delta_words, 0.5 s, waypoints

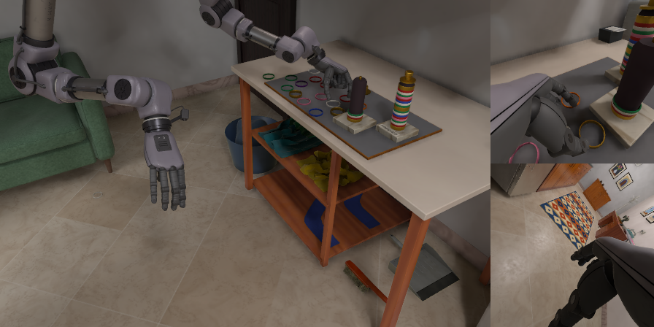R -202 598 714, -19 97 -15, 49 -3 -87, 96, tips 15 -12 123, 26 105 124, 5 106 125, -16 106 122, -40 102 103. L 296 637 1238, 9 87 -49, -96 -5 -27, 36, tips 15 -11 125, 24 -81 126, 5 -43 70, -11 -41 62, -27 -38 56. Base. Camera 1363, -2 59 80, 100 4 0

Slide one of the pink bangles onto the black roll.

R right 0 tipaway 0t500500500i500500500m500500500r500500500l500500500 L left 32 down 7 away 74 tipaway 21 cw 1 tipleft 4 open 1t500500500i501499500m500500504r500501503l500501503 B500500500
